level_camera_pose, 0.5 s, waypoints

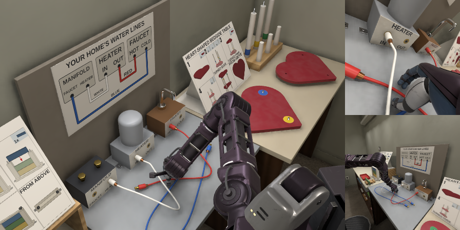R -14 1044 854, -5 100 0, -10 0 100, 27, tips 13 19 105, 20 59 106, 6 59 105, -9 34 56, -18 33 50. Base. Camera 1056, 0 65 76, 100 0 0
R496761464495600500490500600027t500500500i500500500m500500500r500500500l500500500 B500500500

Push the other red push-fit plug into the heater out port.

R496761464494600500490500600008t500510500i500488500m500490500
